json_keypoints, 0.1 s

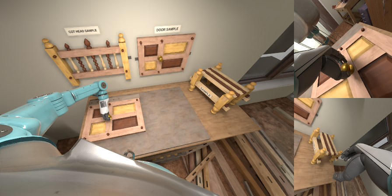R 470 -426 416, 21 -2 -98, 97 -10 21, 58, tips 15 11 125, 21 84 126, 5 84 126. L 339 410 76, 1 0 -100, 81 58 1, 29, tips 14 -25 125, 24 -68 126, 6 -69 126. Base. Head 19 50. Camera 93 25 702, 61 21 -77, 33 -95 0
{"right": {"points": [445.2, -423.2, 533.6, 432.0, -422.0, 408.0, 508.1, -429.9, 424.4], "thumb": [15.5, 10.6, 124.5], "index": [21.3, 83.7, 125.6], "middle": [4.7, 84.1, 125.8]}, "left": {"points": [337.3, 410.5, 196.0, 358.5, 424.3, 76.2, 318.9, 396.0, 75.8], "thumb": [13.9, -24.8, 124.7], "index": [24.4, -67.9, 125.5], "middle": [6.3, -69.1, 125.6]}, "base": [0.0, 0.0, 0.000], "head": [0.333, 0.874]}

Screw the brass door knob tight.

{"right": {"points": [444.7, -423.0, 533.9, 431.6, -421.8, 408.4, 507.9, -429.8, 424.8], "thumb": [15.5, 10.8, 124.5], "index": [21.3, 84.3, 125.6], "middle": [4.7, 84.3, 125.8]}, "left": {"points": [336.7, 409.8, 196.2, 350.6, 434.3, 76.4, 325.6, 386.1, 76.0], "thumb": [13.8, -21.5, 124.7], "index": [24.3, -70.8, 125.5], "middle": [6.3, -70.9, 125.5]}, "head": [0.332, 0.874]}
